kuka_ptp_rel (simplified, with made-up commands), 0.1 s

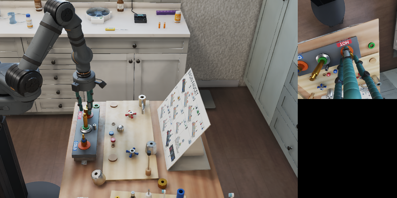R joints 46 -90 35 133 -2 14 -166, 368 84 92, 0 1 -100, -43 90 1, 43. Torso joints 867. Base. Camera 532 -1168 1093, 9 79 -60, 100 -8 4

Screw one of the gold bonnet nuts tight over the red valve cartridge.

PTP_REL {A1 0.02, A2 0.01, A3 -0.03, A4 0.05, A5 0.05, A6 -0.03, A7 -0.69}
